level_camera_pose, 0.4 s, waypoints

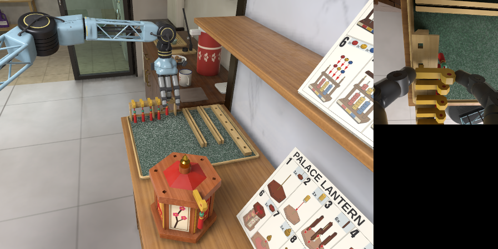R -77 605 1134, 2 100 -6, 28 -6 -96, 57, tips 0 -42 176, 30 101 173, 0 38 177, -30 107 171. Base. Camera 1533, 2 57 82, 100 -3 0
R481651533502600494528494404057t500500500i500500500m500500500r500500500 B500500500

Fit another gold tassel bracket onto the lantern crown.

R485638522502600494537494407042t500531491i500494503m500457484r500497502
